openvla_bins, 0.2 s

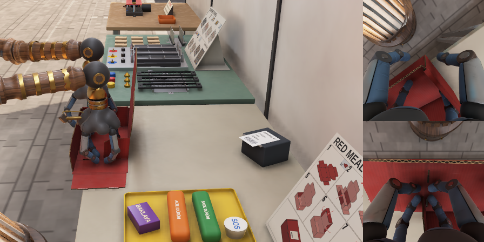R -260 118 1406, -2 91 42, 62 -32 72, 28, tips 0 -22 173, 26 4 174, 3 26 174, -24 1 174. L -338 6 1610, -11 89 44, -23 -46 86, 100, tips 0 59 179, 59 0 179, 0 -60 178, -62 3 180. Base. Camera 705, 3 -91 -41

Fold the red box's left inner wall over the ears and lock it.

128 128 128 128 128 128 60 128 128 128 128 128 128 128 128 128 128 128 128 128 127 131 128 128 128 130 128 128 128 128 128 128 128 128 128 129 127 128 128 128 128
